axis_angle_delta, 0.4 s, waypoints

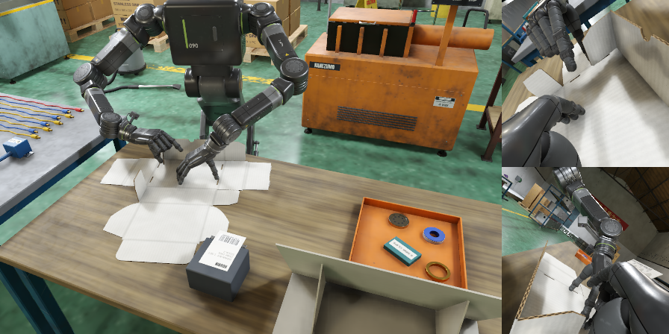R 461 -65 69, 9 57 -82, 13 81 57, 62, tips 14 -6 124, 15 99 125, 6 44 74, -10 40 66, -22 39 59. L 514 45 15, 2 -3 -100, -14 99 -3, 96, tips 15 12 122, 21 -106 124, 4 -106 125, -13 -107 122, -28 -104 102. Base. Camera 1490 363 778, -80 -11 -59, -11 99 -4

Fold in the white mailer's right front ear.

right position: -3.5 3.6 0.0; rotation: 0.75 -0.55 -0.36 0.2; gripper: 6.0; thumb: 0.0 0.3 0.1; index: 0.0 0.0 0.0; middle: 0.0 0.0 0.0; ring: 0.0 0.0 0.0; little: 0.0 0.0 0.0
left position: -0.6 0.3 -1.9; rotation: 0.70 0.67 -0.23 1.7; gripper: 8.8; thumb: 0.3 -0.4 0.1; middle: 0.1 0.6 0.2
base: 0.0 0.0 0.0
